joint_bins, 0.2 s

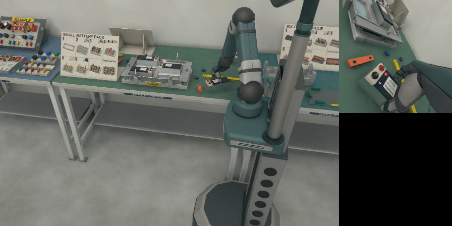R joints 68 34 123 -15 -15, 252 -468 906, -13 -9 -99, 55 -83 0, 68, tips 15 5 125, 21 88 126, 4 89 125. Torso joints 683. Base. Camera 122 1181 1947, 21 -75 -63, -97 -26 -1

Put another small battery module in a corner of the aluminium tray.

128 131 128 125 128 182 128 128 128 128 128 128 128 128 128 128 128 128 128
